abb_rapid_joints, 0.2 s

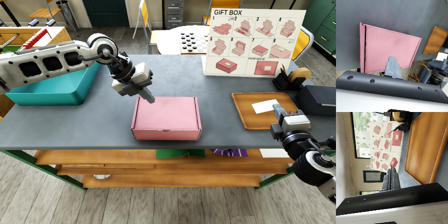R joints -31 52 -4 124 -47 -37 -15, 430 -359 969, 98 -14 -16, -19 -31 -93, 0. L joints 76 38 -85 97 -88 63 54, 464 58 976, 4 -47 -88, -3 -88 47, 0. Torso joints 479. Base. Head 0 52. Camera 115 0 1345, 62 0 -78, 0 -100 0
T_ROB_R: MoveAbsJ [-30.5,52.4,-4.3,124.1,-47.1,-36.7,-15.4], vmax, fine, tool0;
T_ROB_R: g_MoveTo 0.2;
T_ROB_L: MoveAbsJ [75.7,38.4,-84.6,97.2,-87.6,62.8,53.7], vmax, fine, tool0;
T_ROB_L: g_MoveTo 0.0;
Set_torso [479.0];
Set_base [0.0,0.0,0.0];
Set_head [0.0,51.6];

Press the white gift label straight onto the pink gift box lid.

T_ROB_R: MoveAbsJ [-23.9,48.5,-13.9,128.3,-44.5,-43.9,-23.9], vmax, fine, tool0;
T_ROB_R: g_MoveTo 0.0;
T_ROB_L: g_MoveTo 0.3;
